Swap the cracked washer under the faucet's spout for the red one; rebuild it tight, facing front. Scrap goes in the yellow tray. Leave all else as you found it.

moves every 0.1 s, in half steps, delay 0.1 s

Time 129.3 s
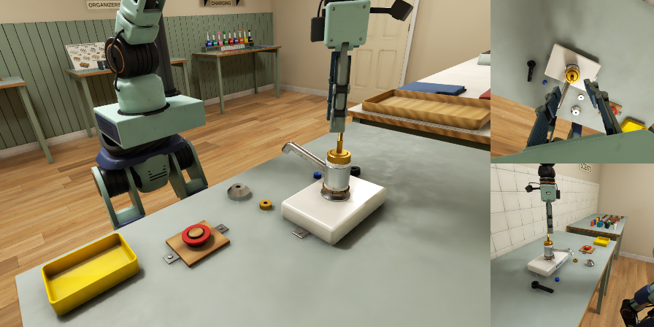C526 R542545376499600500466500406057e472447423

R504562498500550497500e551520545
R500548500500530497500e545516547
R500532500498510499476e529514528
R497520498e515508514
R498508499
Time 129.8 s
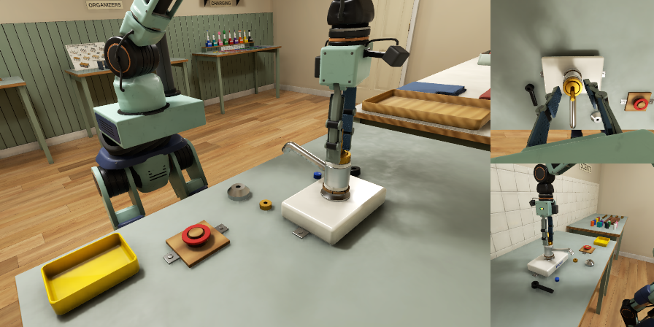C526 R542557376500600500443500418046e482452431

hold
hold
hold
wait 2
R500500500500474500500
R500500500498446499500
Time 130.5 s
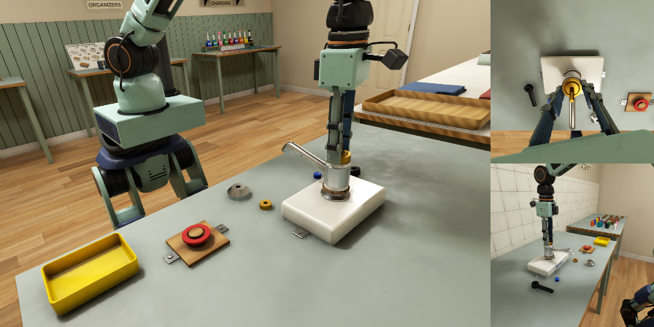C526 R542557376500600500445500416042e482452430

R500500500498422499500
R501500498499406502500
R503500500499398502500
R503500500498396499500
R503500500498396499500
